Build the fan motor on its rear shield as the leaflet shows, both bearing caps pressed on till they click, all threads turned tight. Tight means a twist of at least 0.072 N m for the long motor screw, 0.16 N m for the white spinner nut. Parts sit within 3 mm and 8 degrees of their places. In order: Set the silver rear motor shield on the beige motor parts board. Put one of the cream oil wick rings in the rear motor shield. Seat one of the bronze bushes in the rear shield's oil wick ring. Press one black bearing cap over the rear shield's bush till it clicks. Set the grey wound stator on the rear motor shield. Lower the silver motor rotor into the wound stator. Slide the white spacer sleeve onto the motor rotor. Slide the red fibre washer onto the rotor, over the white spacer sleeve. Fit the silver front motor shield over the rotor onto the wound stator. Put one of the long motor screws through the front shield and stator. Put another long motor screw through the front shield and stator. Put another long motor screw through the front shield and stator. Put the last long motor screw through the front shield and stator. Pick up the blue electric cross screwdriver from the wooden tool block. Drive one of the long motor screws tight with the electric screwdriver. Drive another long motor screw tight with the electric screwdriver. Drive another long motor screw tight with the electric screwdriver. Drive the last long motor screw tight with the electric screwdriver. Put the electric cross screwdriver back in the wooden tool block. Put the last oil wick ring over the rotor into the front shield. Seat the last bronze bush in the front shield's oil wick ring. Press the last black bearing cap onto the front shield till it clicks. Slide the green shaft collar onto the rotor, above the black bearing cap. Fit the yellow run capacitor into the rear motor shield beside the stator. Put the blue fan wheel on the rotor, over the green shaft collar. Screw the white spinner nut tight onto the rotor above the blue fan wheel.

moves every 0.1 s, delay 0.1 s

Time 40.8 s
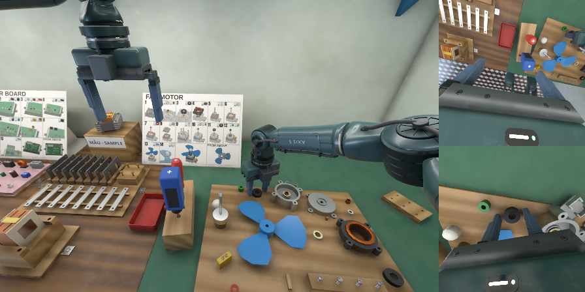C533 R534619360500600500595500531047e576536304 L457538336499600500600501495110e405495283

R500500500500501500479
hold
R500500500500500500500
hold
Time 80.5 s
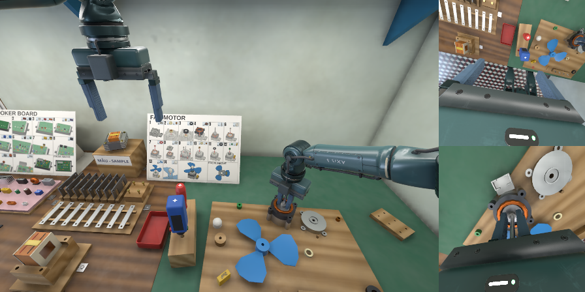C533 R557628354500600500574500433023e596543297 L457538336499600500600501495110e405495283

hold
hold
R500490500
R500477500
R500463499
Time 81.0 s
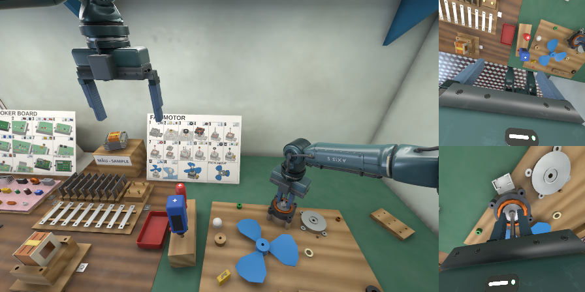C533 R557624354500600500574500433024e597541297 L457538336499600500600501495110e405495283

R499454499500500500507
R497456495
R492465490
R484487479
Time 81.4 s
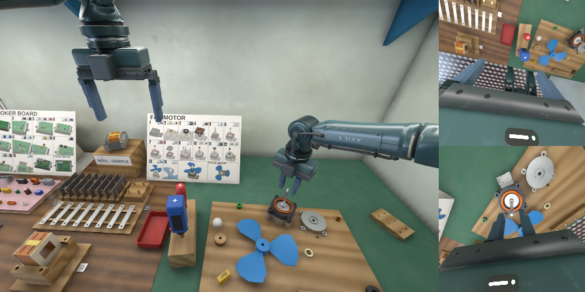C533 R556607353500600501574500433031e599534295 L457538336499600500600501495110e405495283

R476507468
R472519462
R471520461
R472520462e494502504
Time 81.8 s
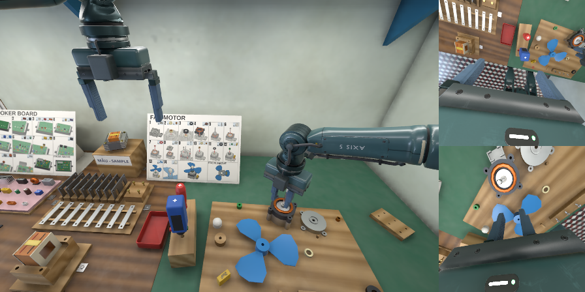C533 R545610339500600501574501433031e601532293 L457538336499600500600501495110e405495283

R471520461500500499500
R471519462
R471520462
R471520462
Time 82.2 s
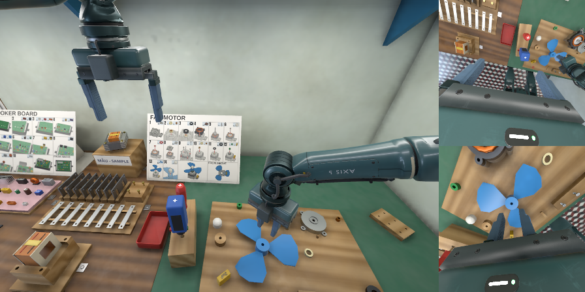C533 R533618322500600500574500433031e598533296 L457538336499600500600501495110e405495283

R471519462
R470519461500500500500
R471519462
R471520462e470513512
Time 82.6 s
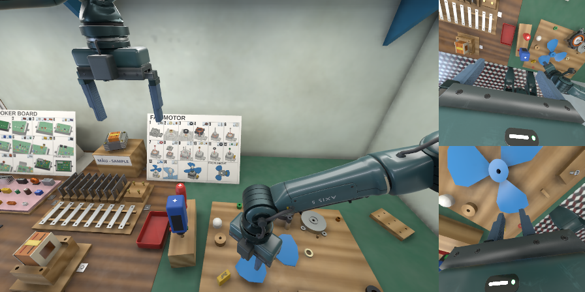C533 R520626305500600500574500433031e589538300 L457538336499600500600501495110e405495283

R472521463500500500500
R480521474
R491521488
R498517497
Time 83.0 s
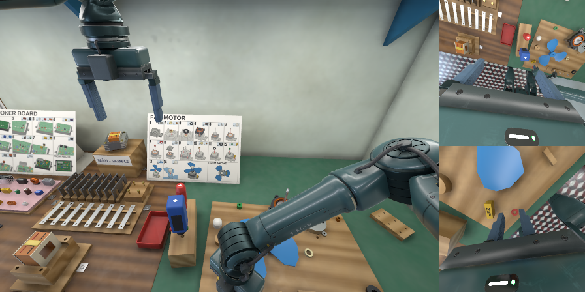C533 R510635292500600500574500433031e577545304 L457538336499600500600501495110e406495283

R500511500
hold
R500501500
hold
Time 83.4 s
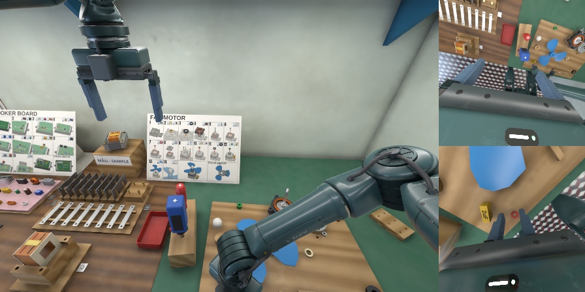C533 R510639291500600500574500433031e575549304 L457538336499600500600501495110e405495283

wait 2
R500501498
R499503496
R499505494
R499506495
R499507497
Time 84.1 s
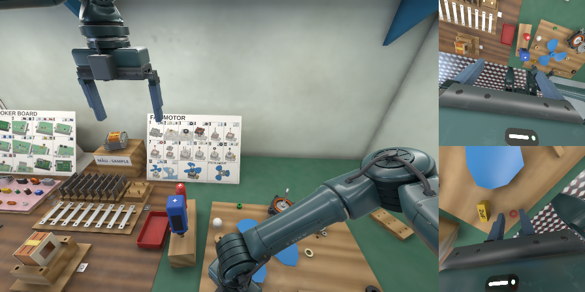C533 R509640289500600500574500433031e574550304 L457538336499600500600501495110e405495283

R499507499
R500505500
R500503500
R500503500500500500480
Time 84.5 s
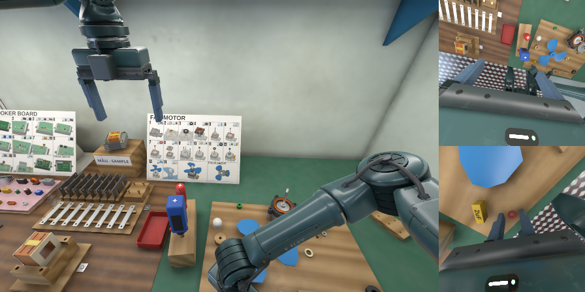C533 R509642289500600500574500433031e574552304 L457538336499600500600501495110e405495283

hold
R501503499500500499500
hold
hold
